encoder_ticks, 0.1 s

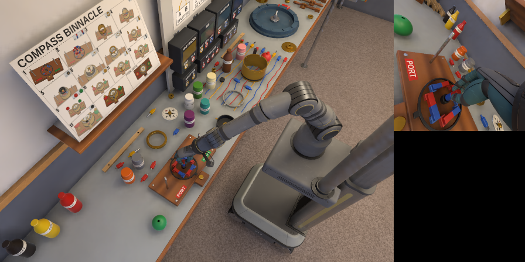R joints -48 34 -6 100 -39 8 51, 460 362 76, 5 5 -100, 86 51 6, 5, tips 12 31 105, 20 47 105, 4 50 105. Torso joints 528. Base. Camera 165 735 1069, 28 -45 -85, -83 -55 1
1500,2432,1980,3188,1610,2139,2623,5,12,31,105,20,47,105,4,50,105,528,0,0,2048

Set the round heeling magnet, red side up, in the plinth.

1484,2441,1960,3190,1606,2125,2635,0,14,46,99,18,39,102,4,43,101,528,0,0,2048
